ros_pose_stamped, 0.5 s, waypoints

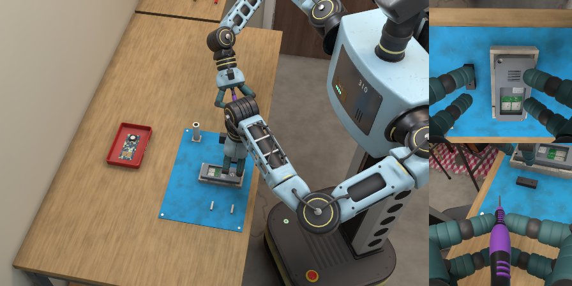R 350 -188 81, 1 75 -66, 98 -13 -13, 3, tips 18 -10 107, 19 9 108, -19 5 109, -19 -4 109. L 411 -37 51, 3 -2 -100, 48 87 0, 42, tips 19 27 112, 19 -31 115, -19 -39 123, -19 32 116. Base. Camera 707 680 1135, -19 -59 -79, -95 31 0
right_pose: {position: {x: 0.3496, y: -0.1883, z: 0.0805}, orientation: {x: -0.702, y: -0.582, z: -0.266, w: 0.312}}
right_gripper: {position: 0.0030}
right_thumb: {thumb_x: 0.0183, thumb_y: -0.0099, thumb_z: 0.1073}
right_index: {index_x: 0.0186, index_y: 0.0093, index_z: 0.1077}
right_middle: {middle_x: -0.0186, middle_y: 0.0049, middle_z: 0.1087}
right_ring: {ring_x: -0.0186, ring_y: -0.0044, ring_z: 0.1089}
left_pose: {position: {x: 0.4111, y: -0.0368, z: 0.0508}, orientation: {x: 0.250, y: 0.968, z: -0.005, w: 0.019}}
left_gripper: {position: 0.0423}
left_thumb: {thumb_x: 0.0186, thumb_y: 0.0274, thumb_z: 0.1117}
left_index: {index_x: 0.0186, index_y: -0.0311, index_z: 0.1153}
left_middle: {middle_x: -0.0186, middle_y: -0.0386, middle_z: 0.1226}
left_ring: {ring_x: -0.0186, ring_y: 0.0325, ring_z: 0.1164}
base: {forward: 0.0000, left: 0.0000, turn_left: 0.000}

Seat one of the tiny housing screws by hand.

right_pose: {position: {x: 0.3495, y: -0.1884, z: 0.0805}, orientation: {x: -0.702, y: -0.582, z: -0.266, w: 0.312}}
right_gripper: {position: 0.0000}
right_thumb: {thumb_x: 0.0173, thumb_y: -0.0001, thumb_z: 0.0993}
right_index: {index_x: 0.0276, index_y: -0.0057, index_z: 0.0937}
right_middle: {middle_x: -0.0186, middle_y: -0.0131, middle_z: 0.0922}
right_ring: {ring_x: -0.0186, ring_y: 0.0136, ring_z: 0.0916}
left_pose: {position: {x: 0.4109, y: -0.0364, z: 0.0448}, orientation: {x: 0.250, y: 0.968, z: -0.005, w: 0.019}}
left_gripper: {position: 0.0297}
left_thumb: {thumb_x: 0.0186, thumb_y: 0.0207, thumb_z: 0.1087}
left_index: {index_x: 0.0186, index_y: -0.0242, index_z: 0.1087}
left_middle: {middle_x: -0.0186, middle_y: -0.0270, middle_z: 0.1114}
left_ring: {ring_x: -0.0186, ring_y: 0.0246, ring_z: 0.1088}
